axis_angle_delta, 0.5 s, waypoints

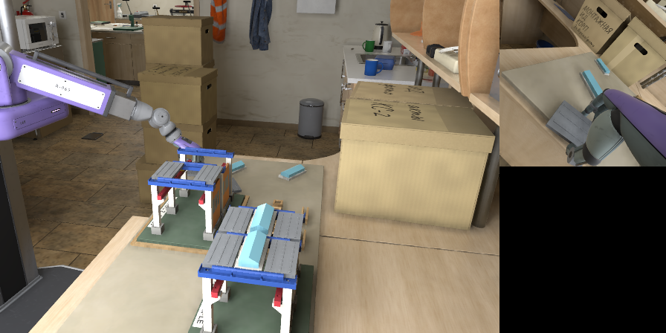R 552 339 25, 3 1 -100, 97 24 3, 32, tips 15 12 122, 15 82 123, 6 36 86, -9 31 78, -18 32 70. Base. Camera 1198 -1077 673, -26 89 -38, 96 29 2

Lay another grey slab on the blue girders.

position: 0.0 0.0 0.0; gripper: 1.5; thumb: 0.1 1.5 -0.2; index: 0.2 -2.1 -0.2; middle: 0.0 -0.2 -0.4; ring: 0.0 -0.1 -0.4; little: 0.2 -0.1 -0.4
